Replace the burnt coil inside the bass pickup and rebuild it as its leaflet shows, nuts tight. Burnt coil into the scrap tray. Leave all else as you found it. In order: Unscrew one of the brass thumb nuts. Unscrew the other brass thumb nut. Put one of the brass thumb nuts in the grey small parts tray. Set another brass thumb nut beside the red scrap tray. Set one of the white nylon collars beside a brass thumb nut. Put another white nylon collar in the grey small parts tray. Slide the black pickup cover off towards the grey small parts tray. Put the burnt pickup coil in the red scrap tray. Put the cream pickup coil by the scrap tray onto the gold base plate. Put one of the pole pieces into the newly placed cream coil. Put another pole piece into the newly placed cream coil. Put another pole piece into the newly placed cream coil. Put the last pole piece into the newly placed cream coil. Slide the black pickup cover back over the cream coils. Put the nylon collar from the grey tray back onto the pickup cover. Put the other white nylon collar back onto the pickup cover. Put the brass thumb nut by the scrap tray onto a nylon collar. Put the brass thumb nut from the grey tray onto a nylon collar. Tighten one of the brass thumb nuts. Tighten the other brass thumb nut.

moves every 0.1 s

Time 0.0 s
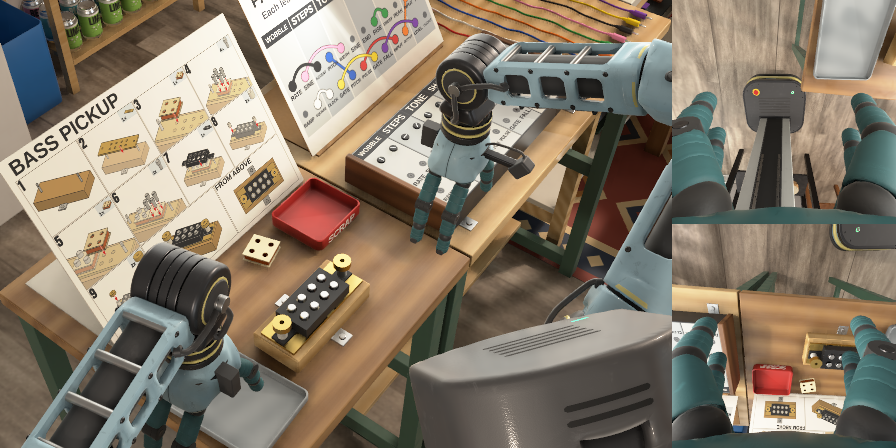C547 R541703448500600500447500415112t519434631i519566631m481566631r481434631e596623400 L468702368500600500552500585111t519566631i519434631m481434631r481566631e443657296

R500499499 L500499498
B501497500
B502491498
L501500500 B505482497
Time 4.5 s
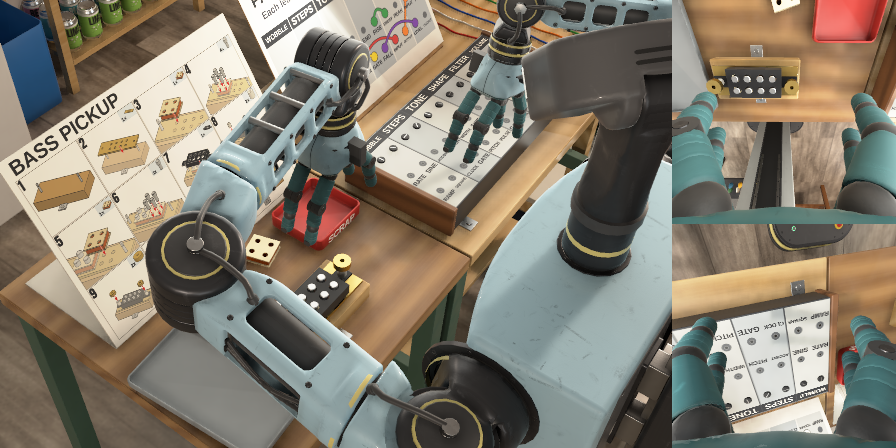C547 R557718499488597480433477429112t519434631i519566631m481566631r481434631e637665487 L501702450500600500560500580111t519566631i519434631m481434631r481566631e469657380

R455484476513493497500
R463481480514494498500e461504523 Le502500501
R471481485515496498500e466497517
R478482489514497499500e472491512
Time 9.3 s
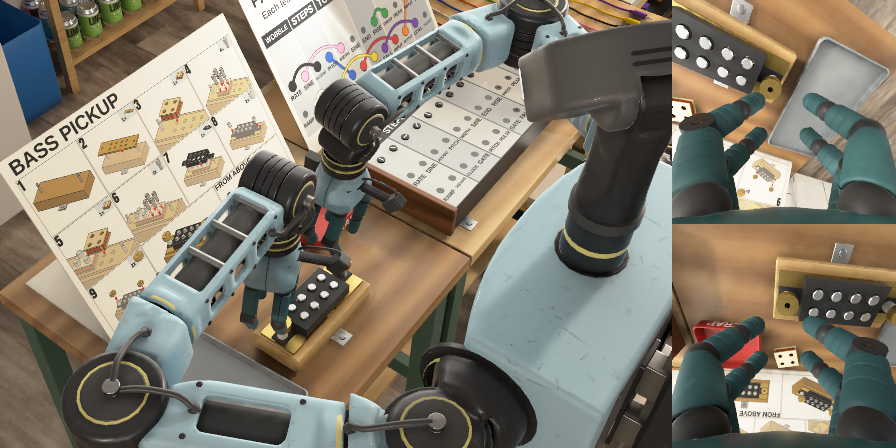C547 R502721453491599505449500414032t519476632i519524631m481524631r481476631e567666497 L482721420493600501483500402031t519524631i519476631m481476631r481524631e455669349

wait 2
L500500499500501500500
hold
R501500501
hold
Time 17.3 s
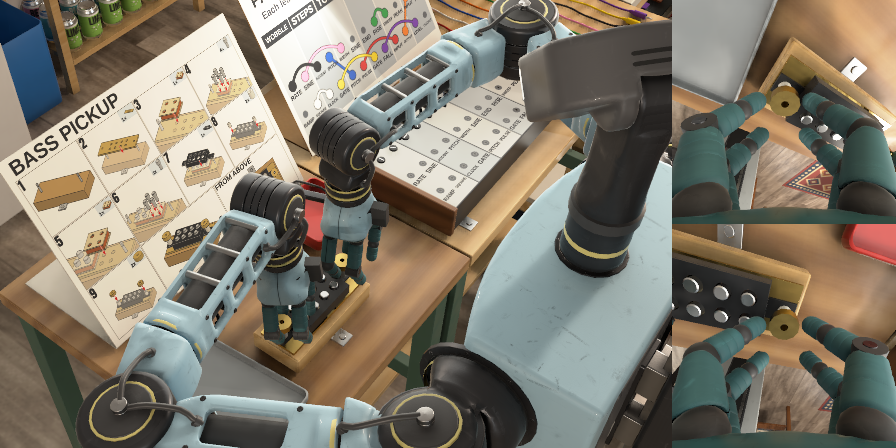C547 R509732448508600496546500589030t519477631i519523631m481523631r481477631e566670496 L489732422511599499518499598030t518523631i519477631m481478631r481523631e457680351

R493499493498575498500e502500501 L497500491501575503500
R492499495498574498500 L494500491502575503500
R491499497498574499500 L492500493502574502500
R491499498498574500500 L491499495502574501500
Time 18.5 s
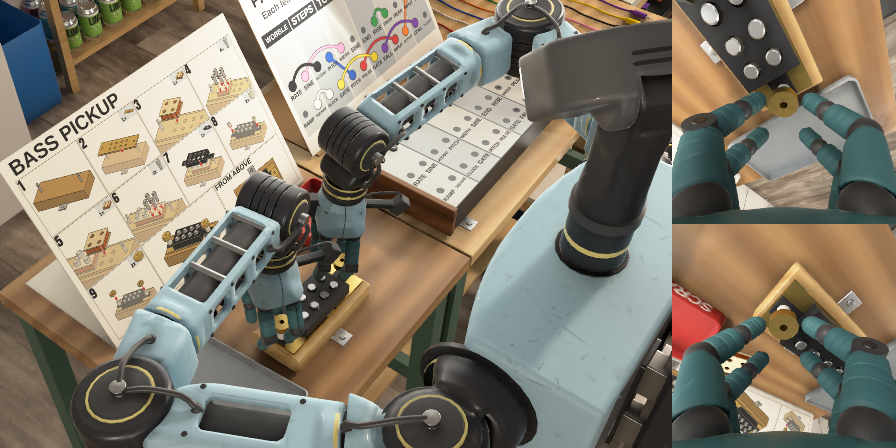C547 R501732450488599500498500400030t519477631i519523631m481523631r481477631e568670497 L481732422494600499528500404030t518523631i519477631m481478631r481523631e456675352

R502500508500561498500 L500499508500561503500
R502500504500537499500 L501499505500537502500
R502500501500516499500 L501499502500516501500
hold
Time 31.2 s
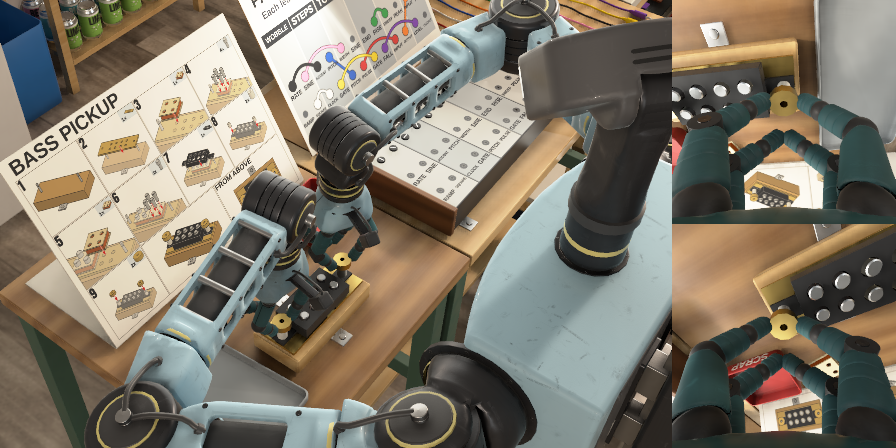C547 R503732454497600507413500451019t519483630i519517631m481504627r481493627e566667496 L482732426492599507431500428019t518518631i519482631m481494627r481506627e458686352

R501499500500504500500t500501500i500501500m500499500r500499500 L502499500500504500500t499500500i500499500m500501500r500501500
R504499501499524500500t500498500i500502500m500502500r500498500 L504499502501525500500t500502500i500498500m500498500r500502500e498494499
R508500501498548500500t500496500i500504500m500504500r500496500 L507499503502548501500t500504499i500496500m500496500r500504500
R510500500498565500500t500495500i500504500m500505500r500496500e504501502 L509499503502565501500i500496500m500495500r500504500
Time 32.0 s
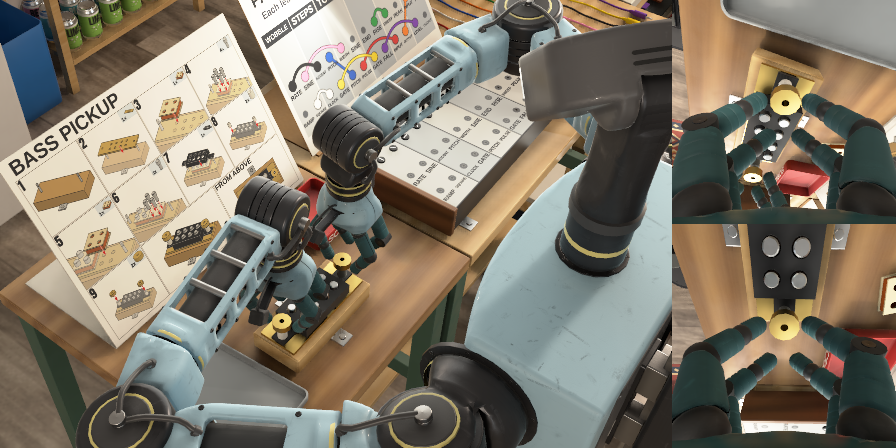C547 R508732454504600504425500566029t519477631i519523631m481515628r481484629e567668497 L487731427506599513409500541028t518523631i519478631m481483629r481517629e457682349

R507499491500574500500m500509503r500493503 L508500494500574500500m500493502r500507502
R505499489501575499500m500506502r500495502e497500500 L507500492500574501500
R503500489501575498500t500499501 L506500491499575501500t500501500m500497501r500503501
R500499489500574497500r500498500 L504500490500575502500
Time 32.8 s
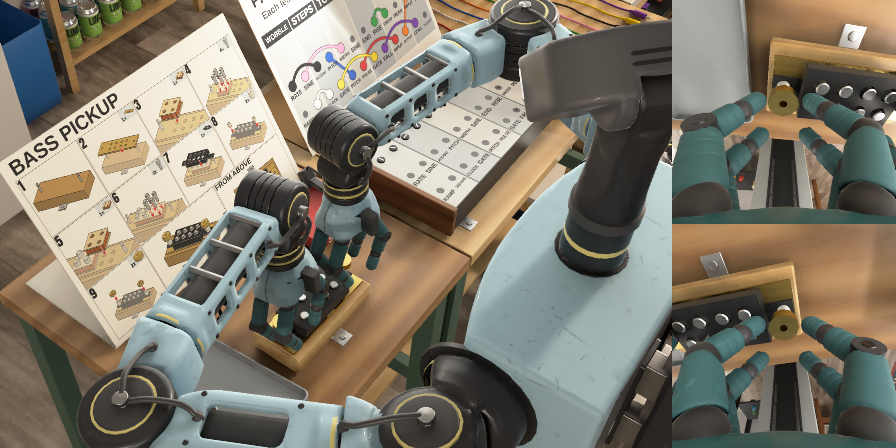C547 R508731447506599491580500560030t519476632i519523631m481523631r481477631e566670496 L489731421508600495559499581030t518523631i519477631m481478631r481523631e457680352

R492499495497574499500 L493500492502575503500
R491499497497574499500 L492500494502575502500
R491499499498574500500 L491499496502574501500e498491496
R491499502499574500500 L490499499502574500500
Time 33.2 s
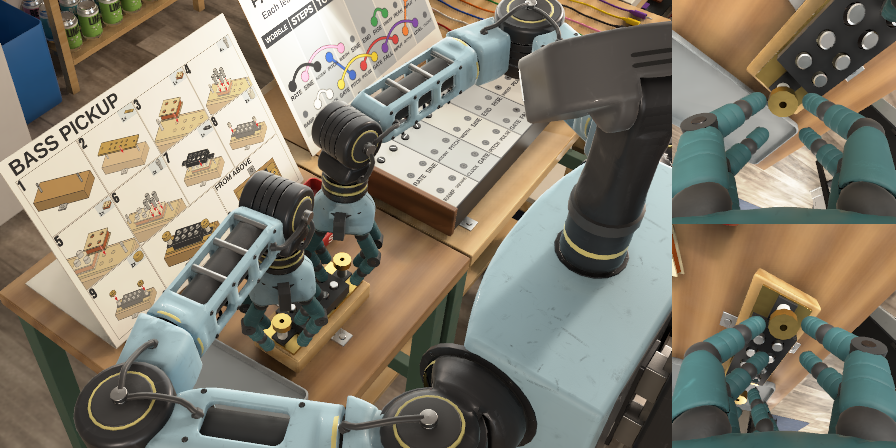C547 R504731446497599487597500475030t519476632i519523631m481523631r481477631e568670497 L486732419500600494600500505030t518523631i519477631m481478631r481523631e456678352

R492499504499574500500 L490500500501574500500
R493499506500574500500 L491500503501574500500
R494500507500575500500 L492499505500574501500
R496500508501575499500 L494499507500575501500
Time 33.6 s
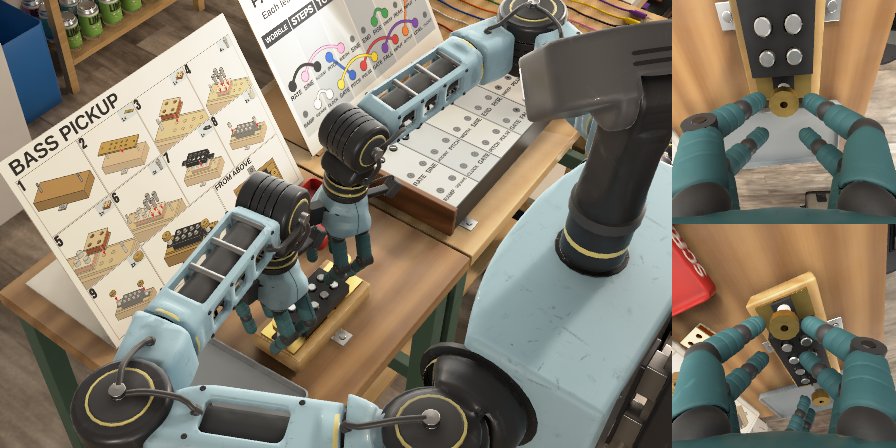C547 R501731449488599494541500409030t519476632i519523631m481523631r481477631e569670498 L482732420496600497567500426030t518523631i519477631m481478631r481523631e456676351

R498500509501574499500e494497498 L496499509499575501500
R501499509500574498500e492497496 L498499510499574502500
R502499509500570498500e493498497 L499499510500570503500
R503500506499550498500 L500499507500549502500
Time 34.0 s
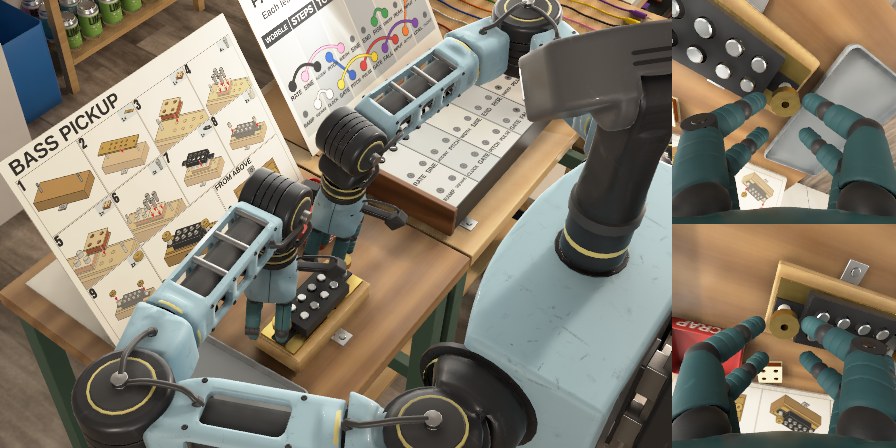C547 R501731452490599504459500409030t519476632i519523631m481523631r481477631e567669497 L481732424493600501487500401030t518523631i519477631m481478631r481523631e456674353

R502500503500526499500 L501499503500526501500
hold
R501499500500502500500
L501500499
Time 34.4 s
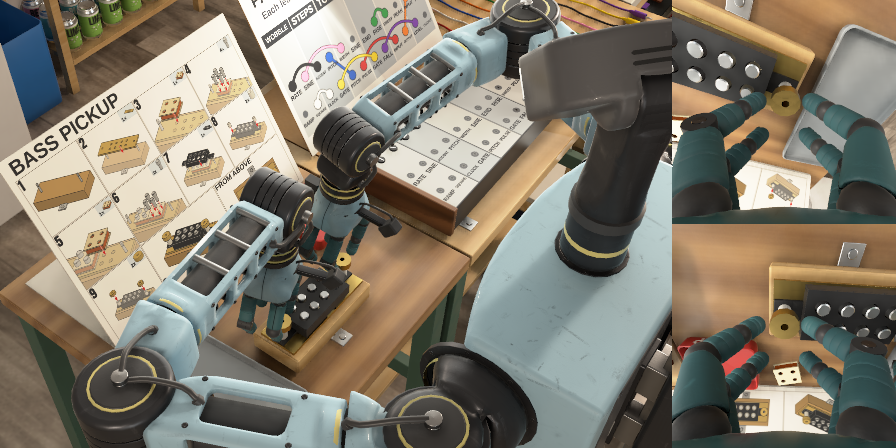C547 R502731453492600505446500416030t519476632i519523631m481523631r481477631e566669496 L481731425492600502473500404030t518523631i519477631m481478631r481523631e456673353

R500500499
R500500499
hold
L500500499
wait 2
Rt500506499i500495500m500496500r500504500 Lt500495500i500505500m500505500r500495500
hold
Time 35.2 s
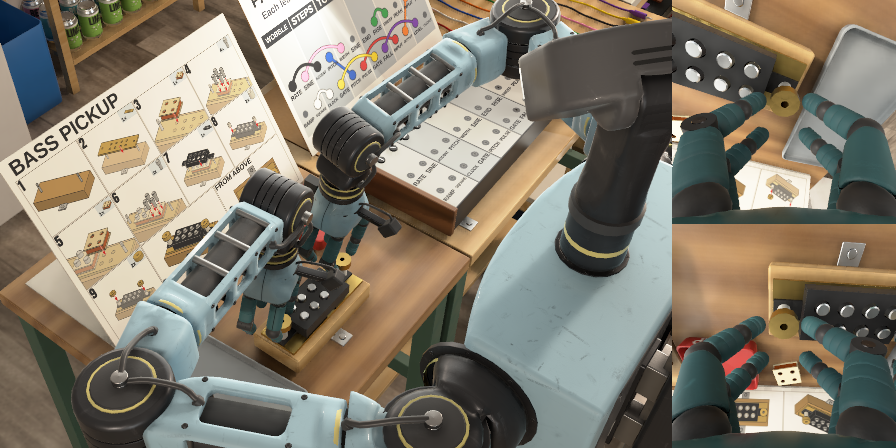C547 R502731453492600505446500416028t519478631i519522631m481522631r481478631e566669496 L481732424492600502473500404028t518523631i519478631m481478631r481522631e456673353

Rt500506500i500495500m500496500r500504500 Lt500495500i500505500m500505500r500495500
Rt499500500i500499500m500496500r500504500 Lt500495500i500505500m500505500r500495500
Rt500499500m500496500r500504500 Lt500496499i500505499m500505499r500496499
R501500499500496500500t500505498i500492497m500494498r500506498 L501500499500496500500t500492497i500512496m500511496r500489496
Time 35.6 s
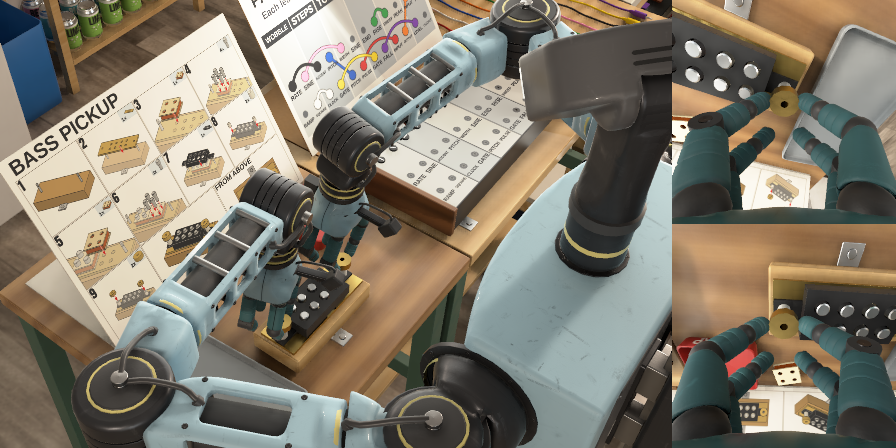C547 R502731453492600505446500416024t518480631i519520631m481517631r481483631e566669496 L481732424492600502474500404021t518519632i519482631m481484631r481516631e456673353

R500499496501476501500t500511496i500484494m500488495r500512495 L500500496500476499500t501488494i500519491m500516492r500484492
R499499493501452502500t500514495i500479492m500484493r500516493 L500500492500452498500m500514493
R500499490501435503500 L502499490501435498500t500486495i500520492m500511495r500489495
R502499489500428503500t500513496i500480492 L504499489501428498500m500508497r500492497
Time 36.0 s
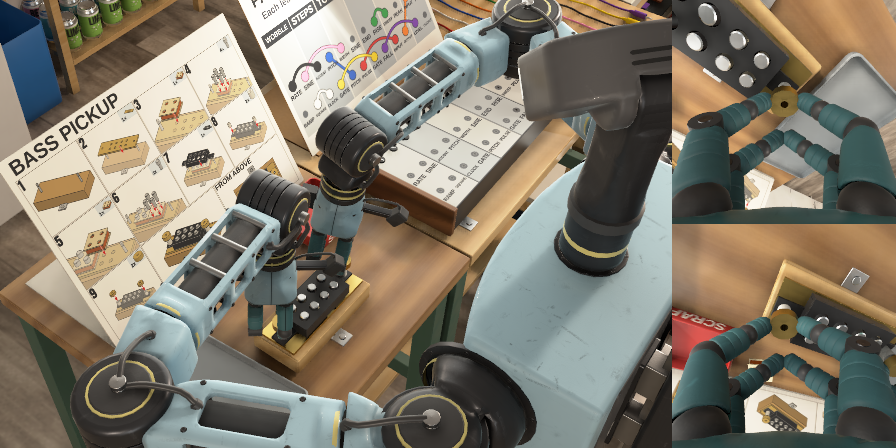C547 R501731451489599501488500401019t519483630i519518631m481506626r481494626e567670497 L481732422494600499518500402018t519518630i519483630m481494626r481506626e456675352

R504499489500426502500e506498503 L506499490501426499500
R505499490499425501500 L508499491500425499500e500504498
R507499492500425500500t500513495 L510499493500425500500
R509499493500425500500 L511499495499426500500
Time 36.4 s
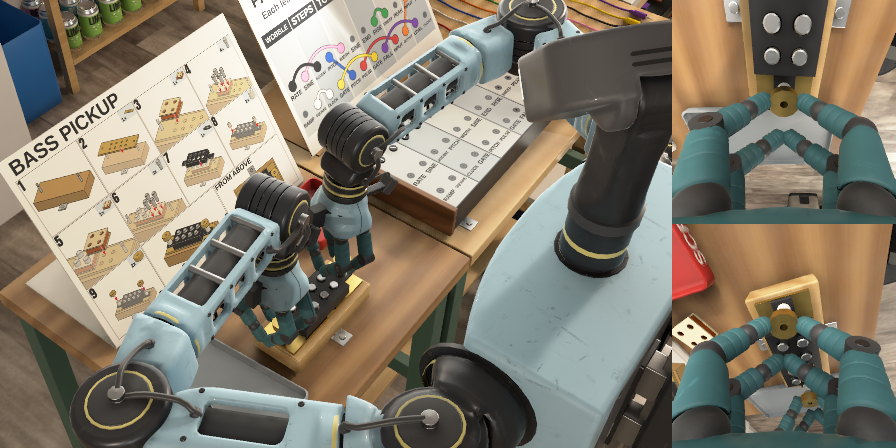C547 R502731447491599491570500428019t519483631i519517631m481506626r481494626e569669498 L483732419497600496588500452018t518517631i519483631m481494627r481506627e456676351

R510499495500426500500 L511499498498426500500
R511499497501426500500 L511499500498426500500
R511499499501426500500 L511499503498425499500
R511500501502425500500 L510499504498425499500
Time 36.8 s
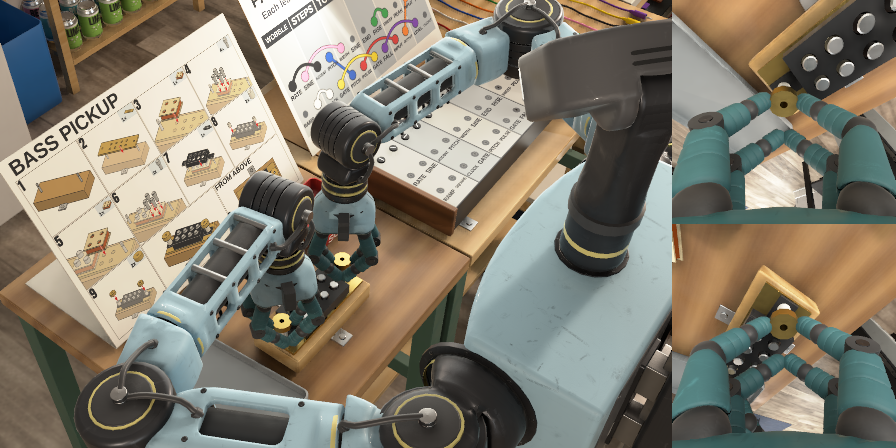C547 R506731446501599487600500509019t519483631i519517631m481506626r481494626e567670497 L487732419503600493593500538018t518517631i519482631m481494627r481506627e456678352

R510500504503425501500 L509499506498425498500
R510500506503425502500 L507499508498426497500
R508499507502426502500e497495499 L505499509499426497500
R506499509502426502500 L503499509500426497500e499502494
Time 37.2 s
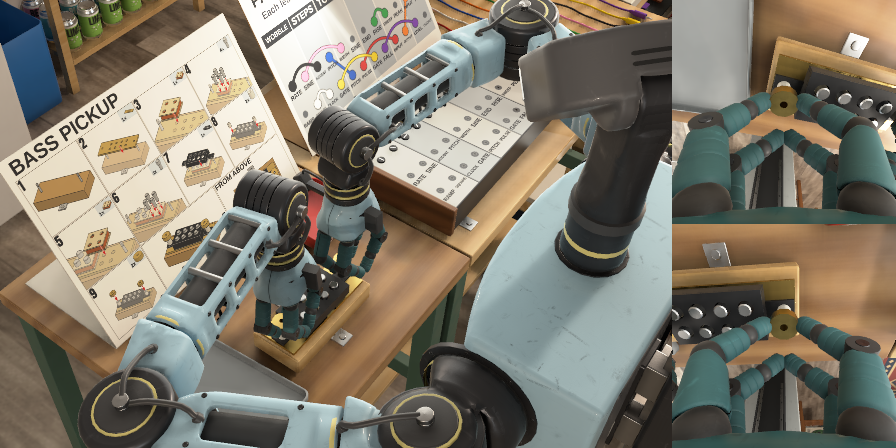C547 R509731448508600495555500583019t519483631i519517631m481506626r481494626e566670496 L489732422510599497529500596018t518517631i519482631m481494627r481506627e457681352

R504499510501426503500 L500499509500425497500e499502493
R502500510500426503500 L498499509501425498500
R499500510500426502500 L496499508501426498500
R497499510500425501500 L495499507501426499500
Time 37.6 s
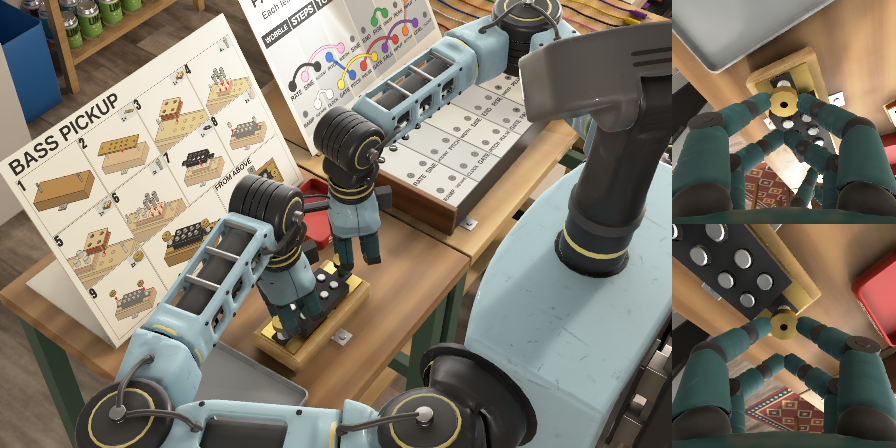C547 R510731452506600502470500595019t519483631i519517631m481506626r481494626e567669497 L489731426511599508443500582018t518517631i519483631m481494627r481506627e456682350

R494499508500425501500 L493499505500426500500
R493499507500426500500 L492499504500425500500
R491499504500426500500e498495499 L492499502499425500500
R490499502501426500500 L491499499499425500500
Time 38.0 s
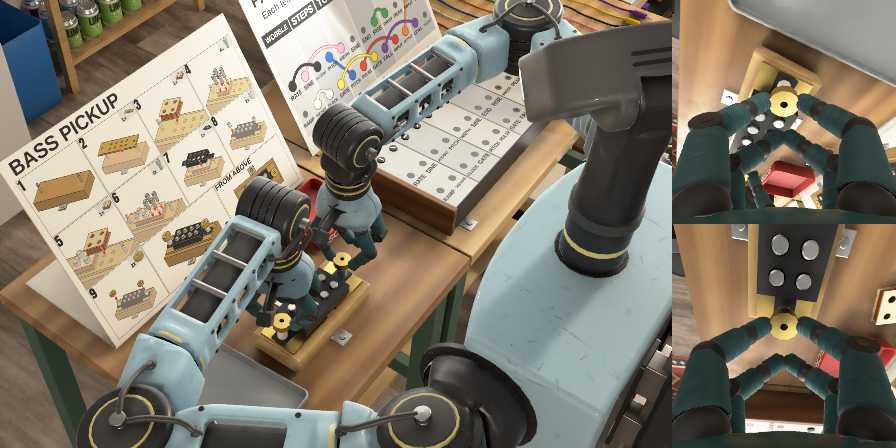C547 R507731455502600505407500537019t519483630i519518631m481506626r481494626e567668497 L485731427501599513400500507018t518517631i519483631m481494627r481506627e457683349

R490499499502425500500 L491500497498426499500
R491499498502429500500 L492500496498430499500
R494499497502450500500 L495500496498450499500
hold
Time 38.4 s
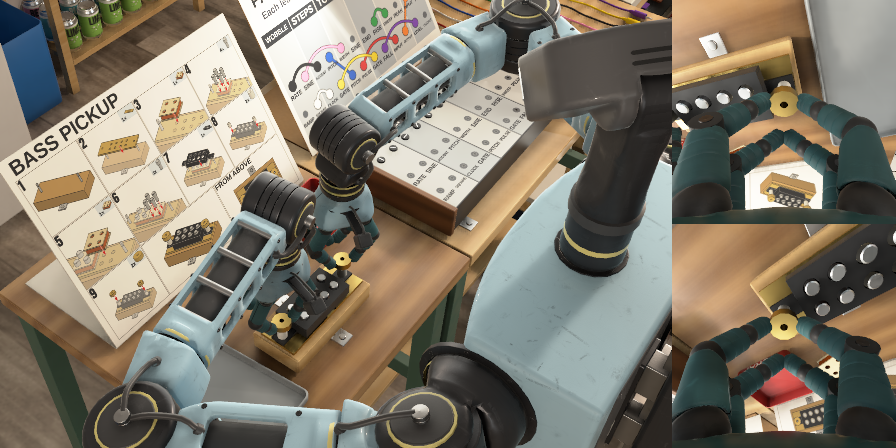C547 R503731454497600507409500458019t519483630i519518631m481506626r481494626e566667496 L482731426493599508425500433018t518517631i519483631m481494627r481506627e458685351

L500499499
R501499499500498500500 L501499500500498500500t501488496m500507497r500493497
hold
hold
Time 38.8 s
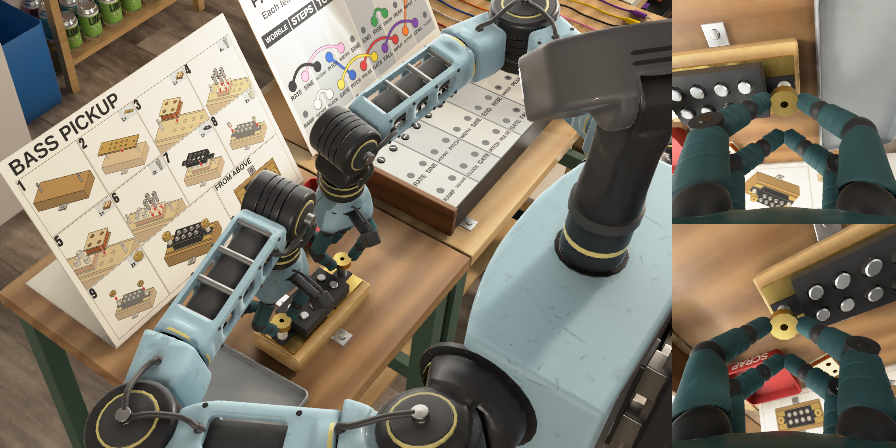C547 R503731454496600507413500451019t519483630i519518631m481506626r481494626e566667496 L482731426493600507431500428018t519517631i519483631m481494627r481506627e458685352

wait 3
Li500518492m500506497r500494497
Lt500488496i500518493
hold
hold
Rt500506498i500489497m500497499r500503499 Lt500494498i500509497m500503499r500497499
R501499499500504500500t500499500i500499500m500501500r500501500 L502499500500504500500t500499500i500499500m500501500r500499500
R504499500499525500500t500498500i500502500m500502500r500498500 L504499501501525501500t500502500i500498500m500498500r500502500
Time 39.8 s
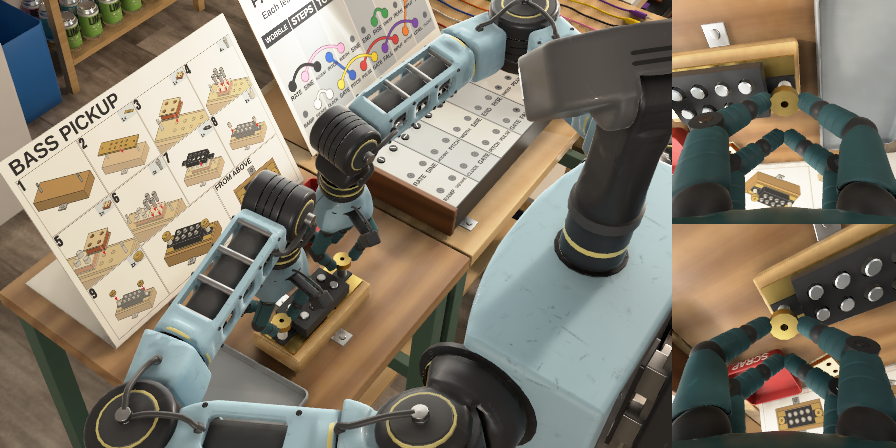C547 R503731454497600507412500452020t519482631i519518631m481507627r481494627e566667496 L482731426493600507430500428020t519518631i519482631m481494628r481507628e458685352

R508500501498548500500t500496500i500504500m500504500r500496500 L507499503502548501500t500504500i500496500m500496500r500504500
R511500501498565500500t500497500i500504500m500504500r500495500 L509499503502565501500t500505500i500494500m500490501r500510501
R511500500499572500500e504501502 L510499502502571501500t500505499m500488502r500512502
R510500498499574500500t500499500r500498500e502501501 L510499500502574501500t500503500i500498500m500489503r500511503
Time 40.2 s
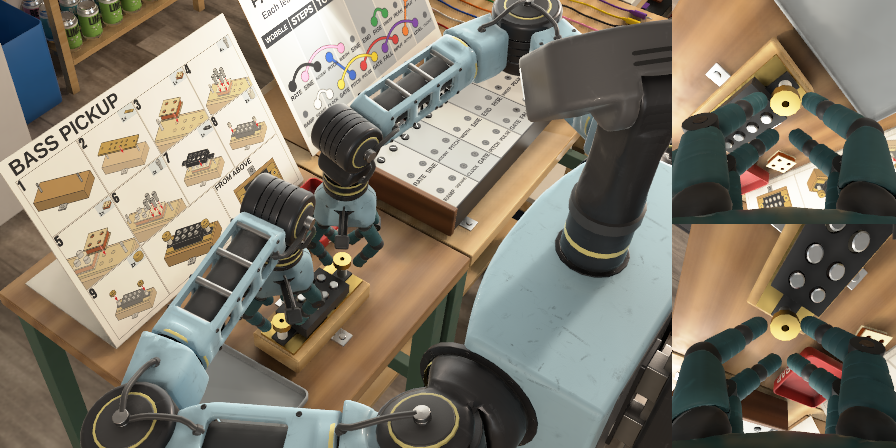C547 R506731455501600506401500516028t519478631i519522631m481511627r481489627e567668497 L485731428498599512401500486030t519524631i519477631m481486629r481515629e457684350

R510500495500574500500m500507502r500493502e502501501 L511499497502574500500t500499500m500492502r500508502
R509499492500574500500m500509503r500491503e501501500 L510499495501574500500
R507499490501574500500t500499500m500509503r500491503 L509500493500574500500m500497501r500503501
R504499489501574499500m500507502r500493502 L507500492500574500500
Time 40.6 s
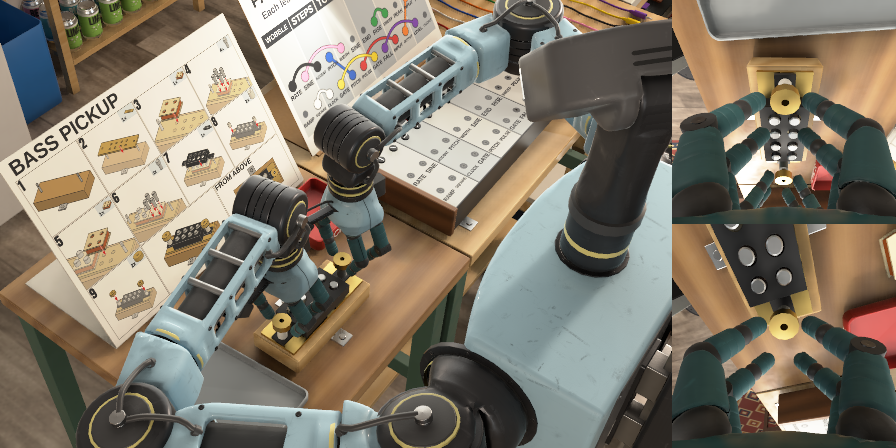C547 R509731452505600503450500587029t519478631i519523631m481518629r481482629e567668497 L488731426509599510427500568030t519523631i519477631m481478631r481522631e457682349

R502499489500574498500m500504502r500496502 L505500491499575501500
R500499489500575498500r500497501 L503500490500575502500
R499499490499575497500 L502500489500575502500
R496499491499575497500m500501500e499500500 L500500489500574503500
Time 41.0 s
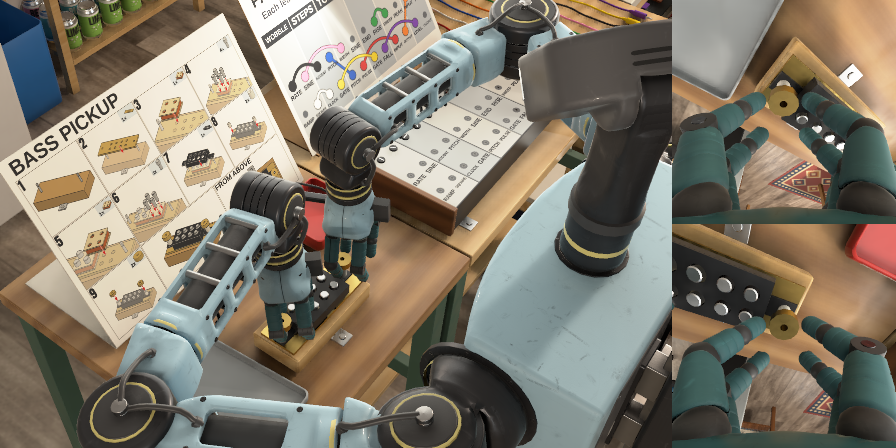C547 R509731449508600497537500593030t519477631i519523631m481522631r481478631e566670496 L489731423512599500508499600030t519523631i519477631m481477631r481523631e457681352

R494499492498574498500 L498500490501574503500
R492499493498574499500 L495500491502574503500
R492499495497574499500 L493499492502574502500e499490501
R491499498497574499500 L492500494502574502500
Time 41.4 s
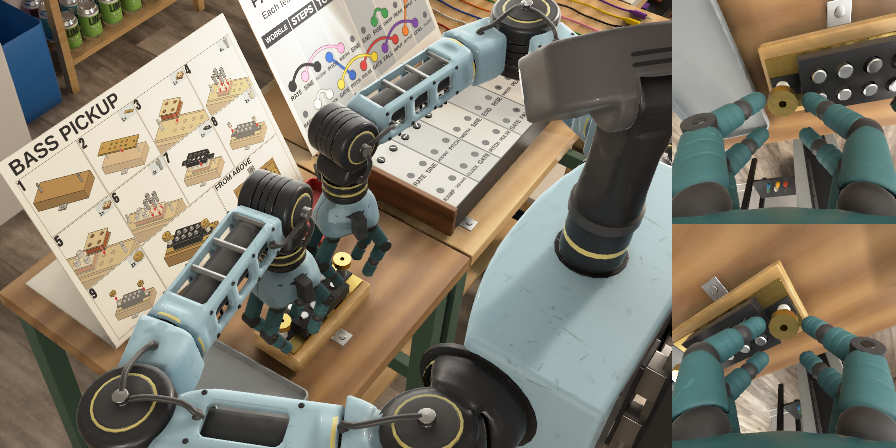C547 R507731446503599489595500530030t519477631i519523631m481523631r481477631e567670497 L488732420505600494582500557030t519523631i519477631m481477631r481523631e456679352

R491499500498574500500 L490500496502574501500
R491500502499574501500 L490500499502575500500
R492500504500575501500 L490499501501575500500
R493500505500575500500e500497500 L491499503501574500500
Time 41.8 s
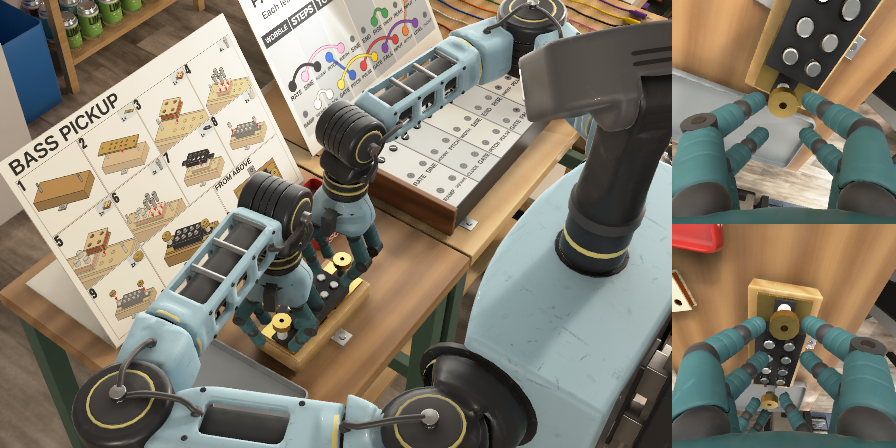C547 R503731447492599489583500445030t519477631i519523631m481523631r481477631e569670498 L484732419499600495596500471030t519523631i519477631m481477631r481523631e456676351

R495500507500574500500e498495500 L492499505500574501500
R496499508500574499500 L494500507500574501500
R498499509500574498500 L496499509499575501500
R500500509500575498500 L498499510499574502500
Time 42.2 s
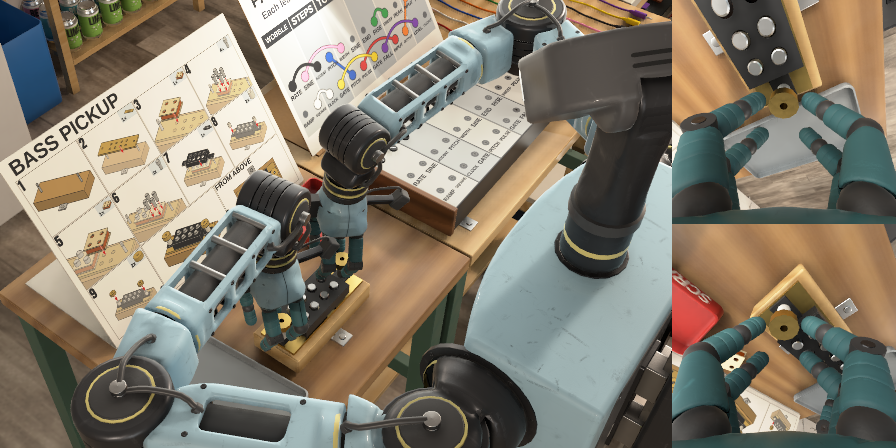C547 R501731450488599499510500400030t519477631i519523631m481523631r481477631e568669497 L482732422495600498538500408030t519523631i519477631m481477631r481523631e456675352

R502500509500570498500 L499499509500570503500
R503500506500550499500 L500499506500549502500
R502499503500526499500 L501499503500526501500
hold
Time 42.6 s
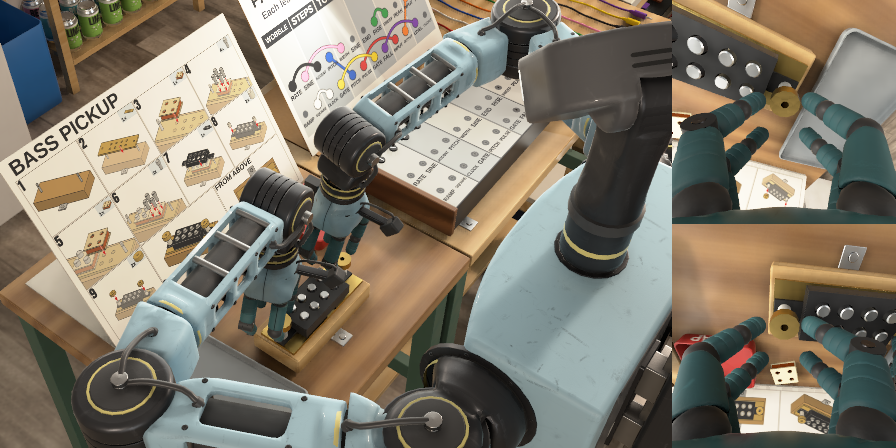C547 R502731453491599506447500415030t519477631i519523631m481523631r481477631e566670497 L481731424492600502475500403030t519523631i519477631m481477631r481523631e456674353

hold
hold
R501500499
Rt500504500i500494500m500495500r500505500 Lt500495500i500505500m500505500r500495500
hold
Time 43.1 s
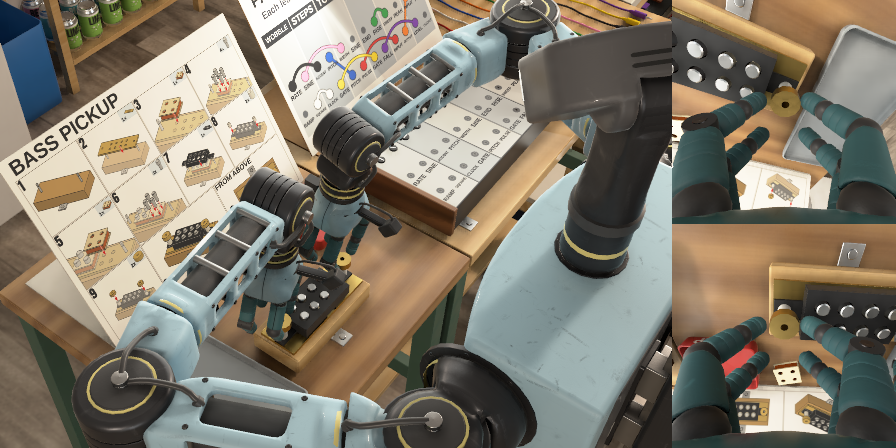C547 R502731453492600506446500416026t519479631i519521631m481521631r481479631e566670496 L481731425492600502473500404026t519521631i519479631m481479631r481521631e456674353

Rt500504500 Lt500495500i500505500m500505500r500495500
Rt500504500i500499499m500495500r500505500 Lt500501500i500505500m500505500r500495500
Rt500502499i500494498m500496499r500504499 Lt500496498i500506498m500505498r500495498
Rt500507497i500486495m500490496r500510496 Lt500491497i500512496m500511496r500490496
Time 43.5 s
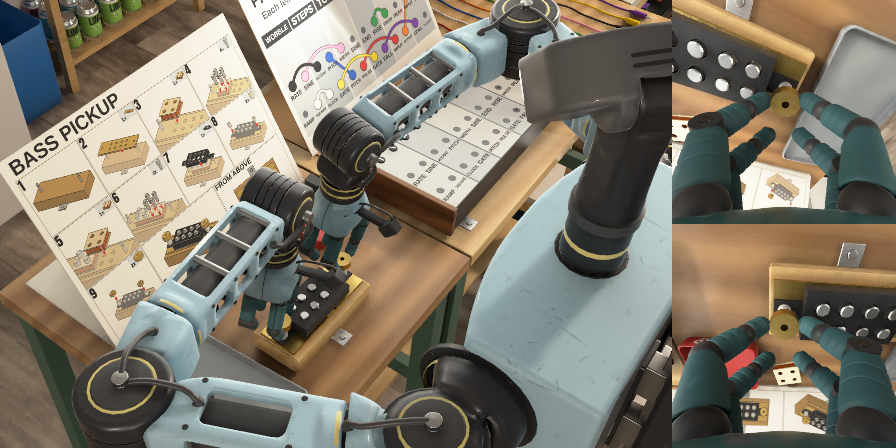C547 R502731453492600506446500416023t519481631i519520631m481516631r481484630e566670496 L481731425492600502473500404022t519520631i519482631m481485630r481515630e456674353

R500499498500488501500t500511496i500479492m500484493r500516493 L500500497500488500500t500487495i500517493m500515493r500485493
R499499495500465502500t500511496i500478491m500485493r500515493 L500500494500465499500
R499499492500444502500t500512496i500478491e506498503 L501499491500444498500t500487496i500518493
R500499490500432502500t500512496m500493497r500507497e506497503 L502499490501433498500t500489497i500516494m500504499r500496499
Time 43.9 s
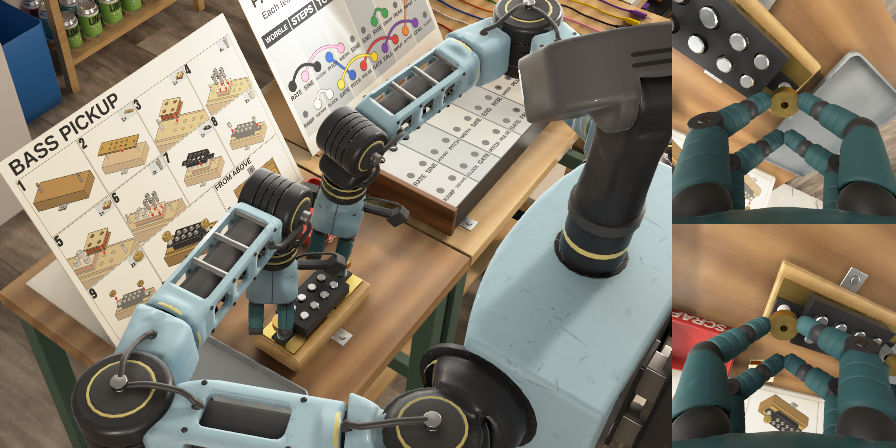C547 R501731451489599501487500401020t519482630i519518631m481506626r481494626e567670497 L481731423493600499517500401019t519518631i519482631m481494627r481506627e456674352

R502499490500429502500 L504499490501429498500t500488496i500518493m500506498r500494498
R504499490500428502500 L506499490501428499500t500487495i500520492m500507497r500493497
R505499491500428502500 L508499492500428499500
R507499492500428501500 L510499494500428500500e501503502
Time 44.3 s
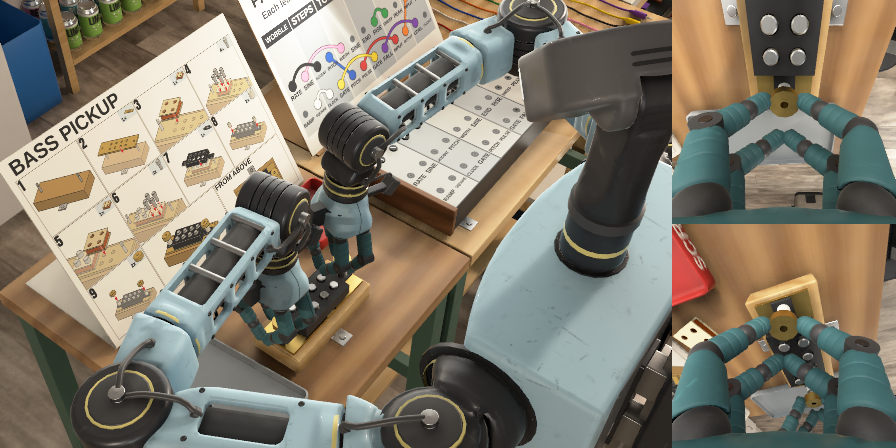C547 R502731448490599491566500425020t519482630i519518631m481506627r481494627e569670498 L483732420497600496585500448019t519518631i519482631m481494627r481506627e456676351

R508499493500428500500 L511499496499428500500r500493497e501503503
R509499495500428500500 L512499498499429500500e501503503
R510499497501428500500 L512499500498429499500
R511499499502428500500 L511498502498428499500
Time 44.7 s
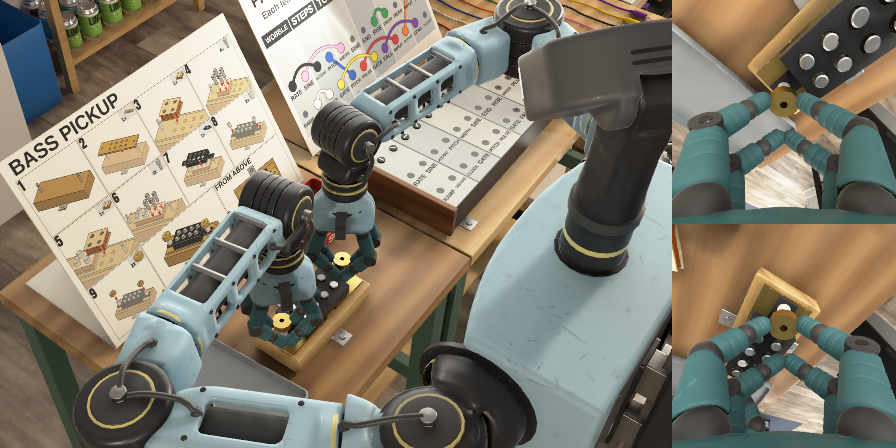C547 R505731446500599487600500502020t519482630i519518631m481506627r481494627e568670497 L486731419502600493595500531019t519517630i519482631m481494627r481506627e456677352

R510498501502428501500 L510498504498428498500
R510498503502428501500 L509497506498428498500
R509498504502428502500 L507497508498428498500
R508499506502429502500e497495499 L505498509499429497500
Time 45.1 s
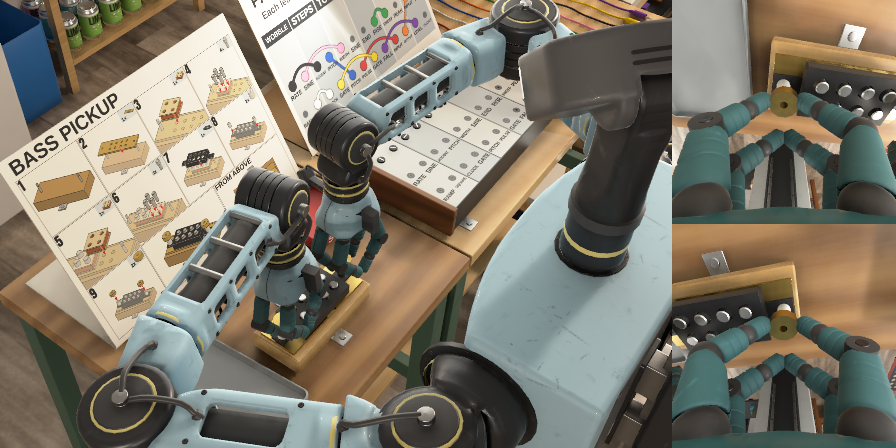C547 R509731448507600493564501577020t519482630i519518631m481506627r481494627e566670496 L489731422510599496538500592019t519517630i519482631m481494627r481506627e457680352

R506499506502441502500 L503498507499441498500
R504499504501464501500 L501499504500464498500
R502499501 L501499501
hold
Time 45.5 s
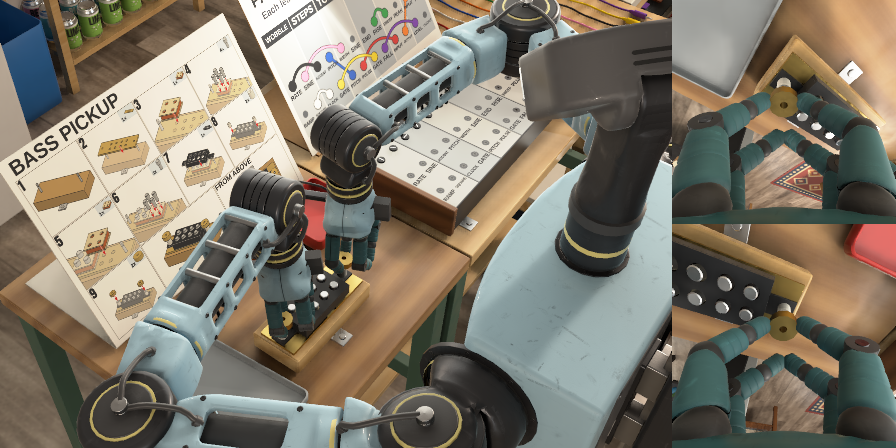C547 R510731449508600498527500596020t519482630i519517631m481506627r481494627e566669496 L490730423513599500497500600019t519517630i519482631m481494627r481506627e457681351

Rt500509498i501485495m500499500r500501500 Lt500492498i500515494m500502499r500498499
Rt500505499i501490497m500503502r500496502 Lt500495499i500510496m500497501r500503501
R501498499i501490497 L501499499
R501493499i501490497 L501494499
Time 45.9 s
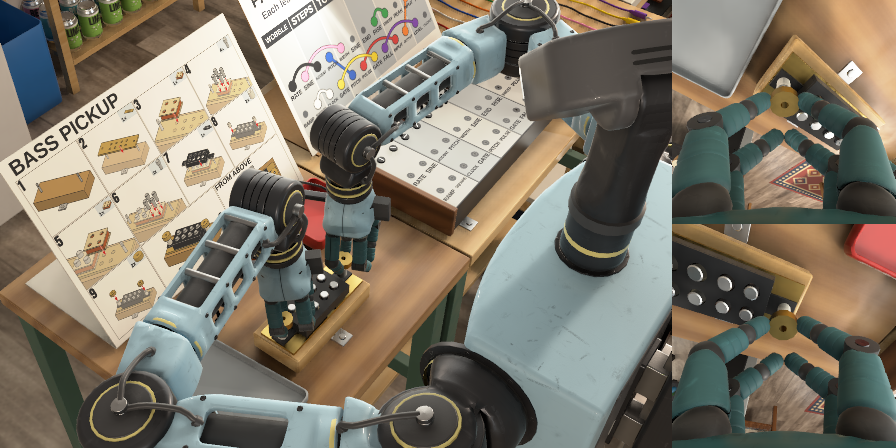C547 R510730449508600498527500596021t519481631i519518631m481508628r481491628e566669496 L490730423513599501497500600020t519518631i519482631m481492628r481508628e457681351

R502488502r500499500 L498488497500502501500
R507487514500502500500 L486486487500512501500
R513491528500504500500 L471490474500524500500
R518503540500505500500 L457501463500533500500
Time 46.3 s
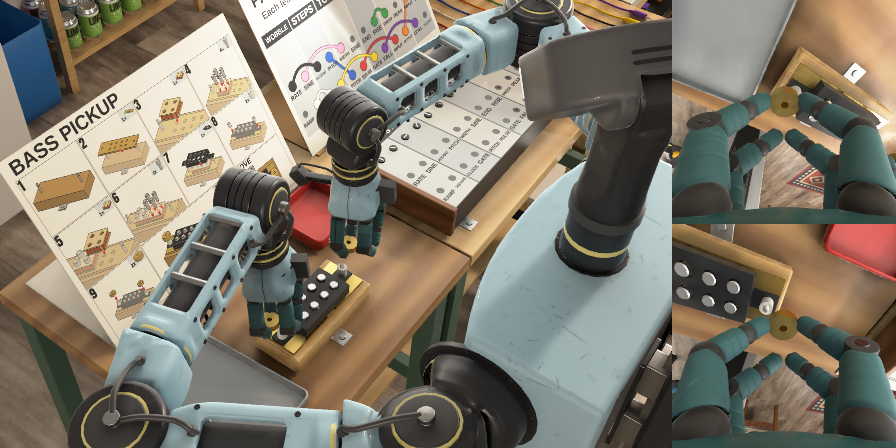C547 R512727455508600497530500596021t519481631i519518631m481509628r481491628e570667498 L484727418512599499515499599020t519518631i519482631m481491628r481509628e456679347

R520516545500506500500 L449512457500536500500t500492498i500512496m500502500r500498500
R518530538501506500500t499507498i501489496m500500499r500501500 L455526462500537500500t500491497i500514495m500504499r500496499
R513537526501505500500t499508497i501486495m500498498r500503499 L466536470499535501500t500490497i500516494m500506498r500495498
R507537513501503500500t500510497i501484494m500496498r500505498 L481538482499525501500t500489496i500518493m500506497r500494497
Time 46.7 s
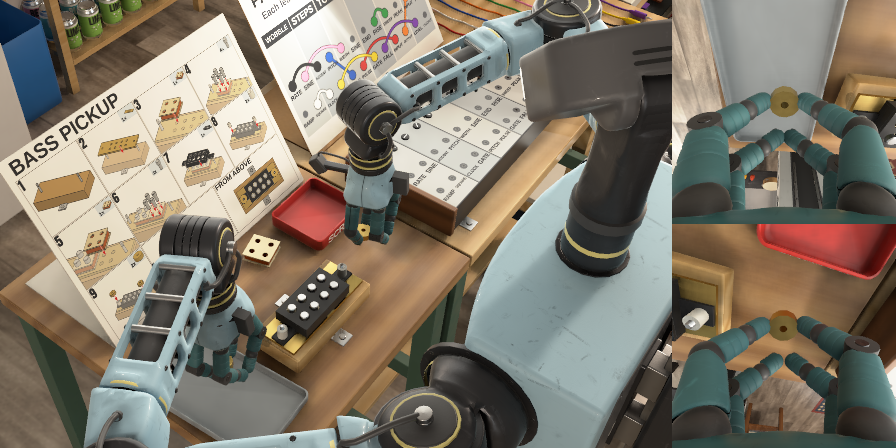C547 R517737467508600497536500593021t518481631i519518631m481508627r481492628e582671501 L469736406511599494554499584020t519518631i519482631m481494628r481507628e456680334

R503532505t500511496i501483493m500494497r500506497 L491533491t500487495i500520492m500507496r500493496
R502524501t500512496i501481492m500494497r500506497 L498524497m500508496r500492496
R501517499t500513496i501479492m500492497r500507497 L500517499
R501509499i501479491m500493497 L501509500
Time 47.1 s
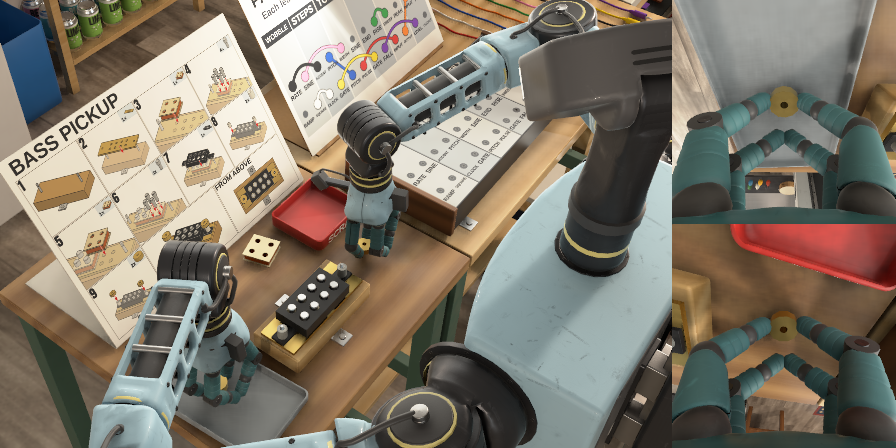C547 R518745468508600497536500593019t518482631i519518631m481506627r481494627e582675501 L468744405510599493560500580019t519517631i519482631m481494627r481506627e456683332

Rt500508498i501485495m500499500r500501500 L501504499t500492497i500515494m500502499r500498499
Rt500505499i501490497m500504502r500497502 Lt500495499i499510497m500497501r500503501
Rt500505498r500497501
Ri501490497
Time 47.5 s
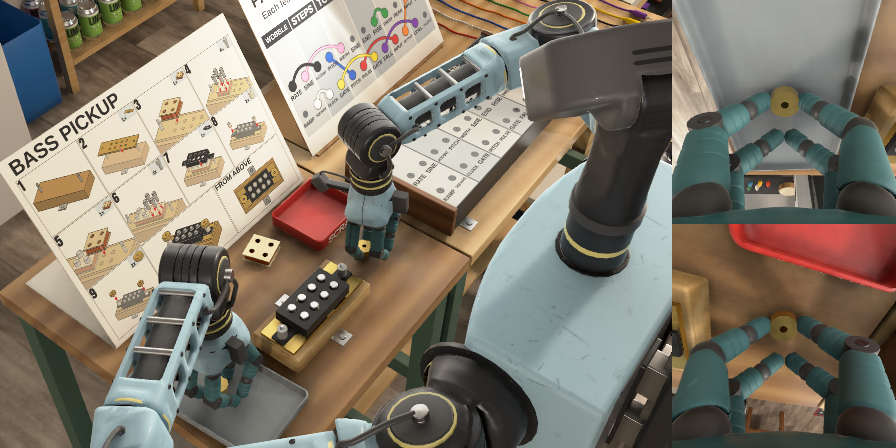C547 R518746468507600497536500593021t518481631i519518631m481509628r481491628e582675501 L468745405510599493560500580020t519518631i519482631m481492628r481509628e456683332

Rm500501500
Rt500503499i500495498 Lt500497499i500505498
R501500500500501500500t500500501i500501500m500499500r500501500 Lt500500499i500501500m500501500r500499500
Rt500498500i500502500m500502500r500499500 Lt500502500i500498500m500498500r500502500
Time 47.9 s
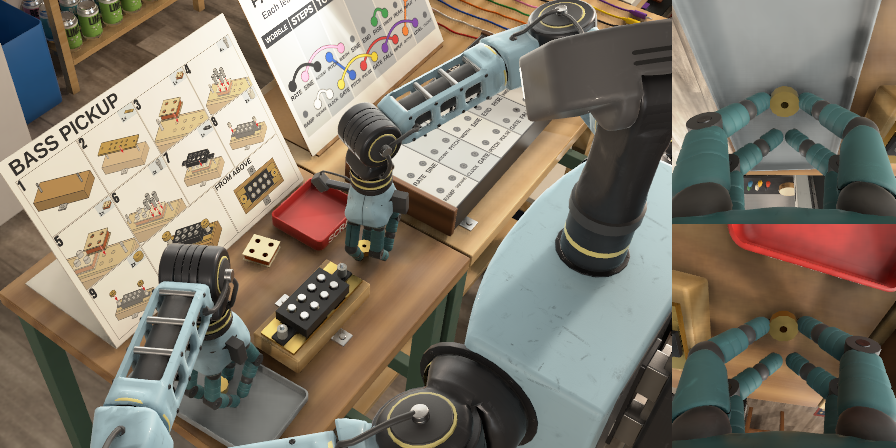C547 R518746468507600497537500593023t518480631i519519632m481509628r481491628e582675501 L468745405510599493560500580022t519519631i519481631m481492628r481509628e456683332

Rt500496500i500504500m500504500r500496500 Lt500504500i500496500m500496500r500504500
R500494499t500494500i500506500m500510501r500490501 L501494500t500506500i500494500m500489501r500510501
R500484499i500505500m500511502r500489502 L501485500m500488502r500511502
R500474500500487500500t500499500i500502499m500510502r500490502 L502474500500509500500t500502500i500498500m500489502r500510502
